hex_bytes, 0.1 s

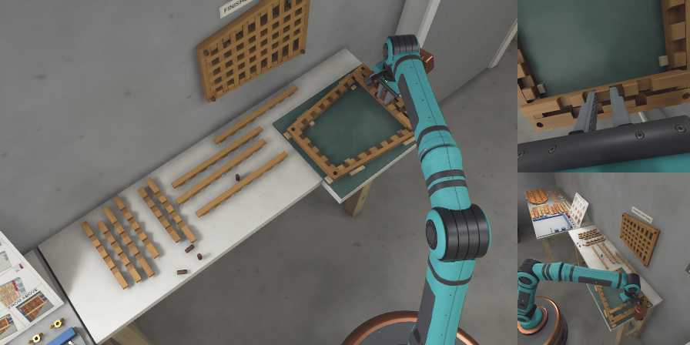R 377 1359 969, -1 100 2, -61 -2 79, 20. Camera 1419, -1 89 46, 100 1 0

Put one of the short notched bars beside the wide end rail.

7FD7FF8257EE827801FFA
